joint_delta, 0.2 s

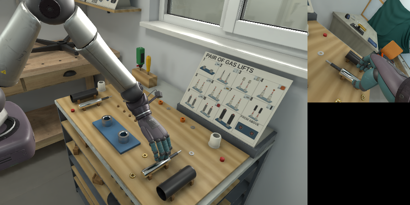R joints 34 43 17 104 97 -50 -49, 485 -292 94, 0 -12 -99, 5 -99 12, 41, tips 14 19 125, 21 75 125, 4 75 125, -12 76 122, -28 78 109. Torso joints 717. Base. Camera 101 -680 629, 57 64 -52, 77 -64 5

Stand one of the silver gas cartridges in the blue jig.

R485526496478511476525501t500500500i500500500m500500501r500500500l500500500 B500500500
